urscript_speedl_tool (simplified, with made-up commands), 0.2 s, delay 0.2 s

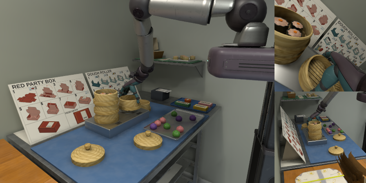R -45 337 1063, 0 100 0, -81 0 59, 96, tips 15 -18 119, 21 112 120, 4 111 123, -12 107 121, -28 105 102. Base. Camera 471, 0 26 97, 100 -1 0

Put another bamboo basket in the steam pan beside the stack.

speedl(in_tool([-0.005, 0.003, 0.007, 0.00, 0.00, 0.00]), a=5)
rq_move(0)
set_thumb([0.000, 0.000, 0.000])
set_index([0.000, 0.000, 0.000])
set_middle([0.000, 0.000, 0.000])
set_ring([0.000, 0.000, 0.000])
set_little([0.000, 0.000, 0.000])
set_base([0.000, 0.000, 0.00])
